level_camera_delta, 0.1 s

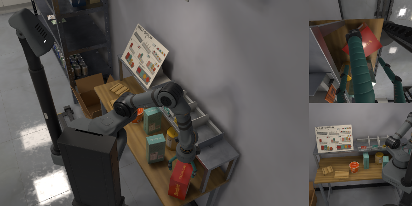R 205 1301 885, 4 99 11, -35 12 -93, 128. Base. Camera 1512, 2 68 73, 100 -4 0

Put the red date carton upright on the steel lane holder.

R502516503489500503500 B500500500
